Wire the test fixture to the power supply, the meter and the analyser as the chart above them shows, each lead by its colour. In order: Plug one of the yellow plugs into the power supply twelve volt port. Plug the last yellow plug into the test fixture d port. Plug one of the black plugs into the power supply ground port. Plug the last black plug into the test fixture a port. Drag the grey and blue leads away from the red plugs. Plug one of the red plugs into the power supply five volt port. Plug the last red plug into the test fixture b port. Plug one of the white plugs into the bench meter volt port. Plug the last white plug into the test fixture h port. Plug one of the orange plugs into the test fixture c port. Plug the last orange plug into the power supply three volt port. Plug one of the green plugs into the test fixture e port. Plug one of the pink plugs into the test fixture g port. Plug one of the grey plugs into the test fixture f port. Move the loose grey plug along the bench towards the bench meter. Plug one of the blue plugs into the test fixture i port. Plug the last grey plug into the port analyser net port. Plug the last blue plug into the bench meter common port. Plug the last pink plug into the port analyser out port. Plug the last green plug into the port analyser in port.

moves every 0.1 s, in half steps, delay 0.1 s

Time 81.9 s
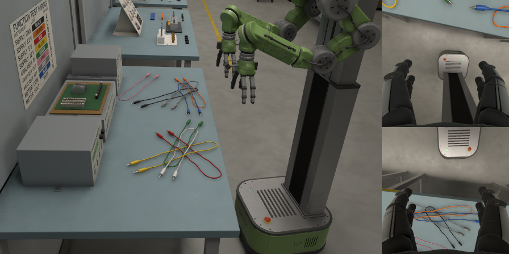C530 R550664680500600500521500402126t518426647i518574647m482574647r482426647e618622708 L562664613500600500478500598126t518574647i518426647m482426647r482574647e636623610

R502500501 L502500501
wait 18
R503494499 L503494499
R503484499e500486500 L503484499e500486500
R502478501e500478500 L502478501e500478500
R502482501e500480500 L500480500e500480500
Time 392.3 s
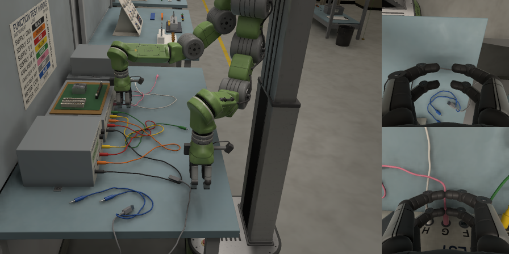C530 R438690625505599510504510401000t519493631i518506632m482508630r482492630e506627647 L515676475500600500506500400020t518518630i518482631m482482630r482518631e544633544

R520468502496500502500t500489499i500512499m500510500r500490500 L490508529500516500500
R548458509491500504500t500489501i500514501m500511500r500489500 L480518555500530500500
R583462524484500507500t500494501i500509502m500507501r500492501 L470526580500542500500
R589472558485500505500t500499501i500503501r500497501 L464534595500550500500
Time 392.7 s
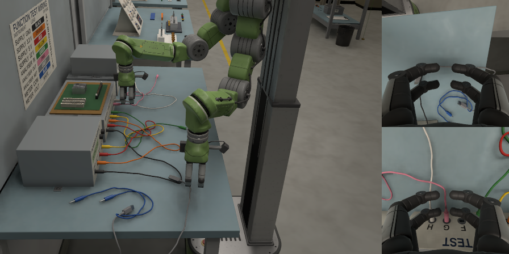C530 R446683627501600504504504400021t519481630i518518630m482518630r482482630e517631652 L510680485500600500487500401020t518518630i518482631m482481630r482518631e546635551

R569482597492500502500 L460538597500552500500
R545492623496500500500 L468544576502540501500
R534498630r500501500 L481548542501522503500
R531500631 L492536514501508503500
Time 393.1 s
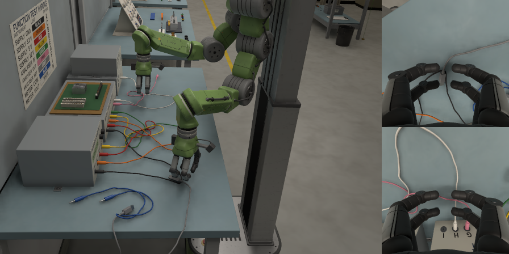C530 R458681649500600499504499400020t519482631i518518631m482518630r482481631e532633661 L504689500500600500460500409020t518518630i518482631m482481630r482518631e550638561

R533500632 L498516503
R535500633
R536500634e521488512 Le500502500
R535502635
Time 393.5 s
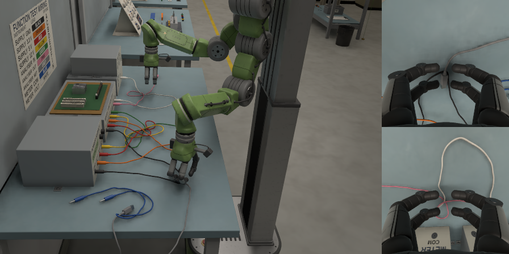C530 R464680676500600499504499400020t519482631i518518631m482518630r482482631e539632664 L504691500500600501459501409020t518518630i518482631m482481630r482518631e550639561

R535502635
R534502634
R532500633
R537500632
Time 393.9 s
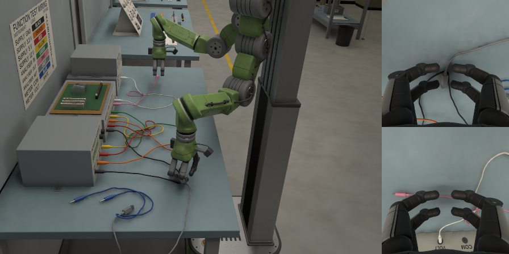C530 R470681703500600499504499400020t519482631i518518631m482518630r482482631e537631668 L504691500500600501459500409020t518518630i518482631m482481630r482518631e550639561

R543498631
R557494625503498499500
R571490617
R584486608503498499500
